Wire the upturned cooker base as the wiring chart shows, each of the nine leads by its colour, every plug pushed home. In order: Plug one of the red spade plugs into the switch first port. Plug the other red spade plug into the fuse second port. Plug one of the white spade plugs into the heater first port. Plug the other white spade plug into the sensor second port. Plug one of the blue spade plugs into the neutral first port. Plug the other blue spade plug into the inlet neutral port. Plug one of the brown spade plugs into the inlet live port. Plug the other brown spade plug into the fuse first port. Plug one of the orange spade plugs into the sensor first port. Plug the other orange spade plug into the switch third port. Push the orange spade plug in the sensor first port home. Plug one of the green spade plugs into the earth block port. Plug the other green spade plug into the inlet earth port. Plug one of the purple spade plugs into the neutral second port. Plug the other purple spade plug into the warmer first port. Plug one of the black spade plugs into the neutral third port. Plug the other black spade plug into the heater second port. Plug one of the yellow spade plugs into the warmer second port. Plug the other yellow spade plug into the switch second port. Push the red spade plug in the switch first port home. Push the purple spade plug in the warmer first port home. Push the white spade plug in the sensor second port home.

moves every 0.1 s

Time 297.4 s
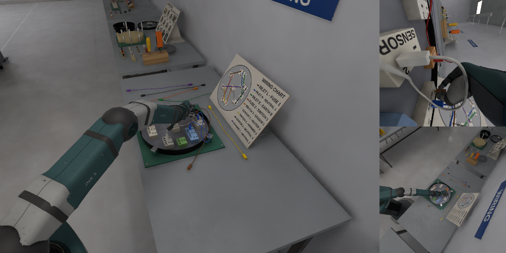C540 R511676484563570533479475594000t511538623i516558625m507545563e455599371

R501502500
R500497501498499500500
R501494502491497497500
R501491502485494495500
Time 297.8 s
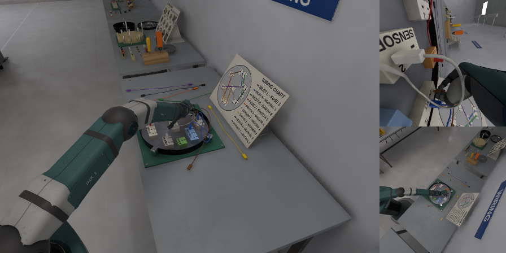C540 R511675485564571529475483596000t513537623i516558625m507545563e455599371

R499490502488495496500
R499494500
R500498500
hold
hold
